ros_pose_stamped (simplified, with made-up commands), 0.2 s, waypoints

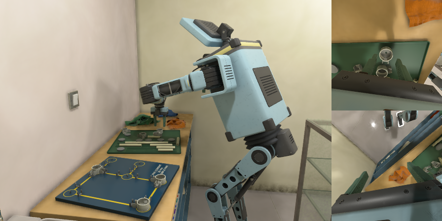R 318 -181 1006, 0 0 -100, 0 100 0, 110. L 526 97 785, -1 1 -100, -92 -38 1, 52. Base. Camera -497 1261 1249, 62 -75 -23, -77 -64 -2
right_pose: {position: {x: 0.3180, y: -0.1810, z: 1.0059}, orientation: {x: 0.000, y: -1.000, z: 0.000, w: 0.000}}
right_gripper: {position: 0.1100}
left_pose: {position: {x: 0.5258, y: 0.0970, z: 0.7852}, orientation: {x: 0.831, y: -0.556, z: -0.007, w: 0.000}}
left_gripper: {position: 0.0517}
base: {forward: 0.0000, left: 0.0000, turn_left: 0.000}

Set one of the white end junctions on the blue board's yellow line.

right_pose: {position: {x: 0.3178, y: -0.1807, z: 1.0060}, orientation: {x: 0.000, y: -1.000, z: 0.000, w: 0.000}}
left_pose: {position: {x: 0.5270, y: 0.0956, z: 0.7808}, orientation: {x: 0.832, y: -0.555, z: -0.004, w: -0.005}}
base: {forward: -0.0001, left: 0.0000, turn_left: 0.000}
